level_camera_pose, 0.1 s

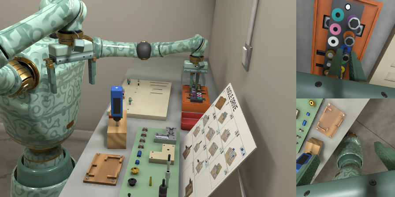R -202 319 809, 1 100 0, -76 0 -65, 110. L 248 534 1395, 0 100 -1, -99 0 11, 14. Base. Camera 631, 2 40 92, 100 -4 0
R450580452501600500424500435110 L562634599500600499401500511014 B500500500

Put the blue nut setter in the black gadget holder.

L562635599500600500401501511000
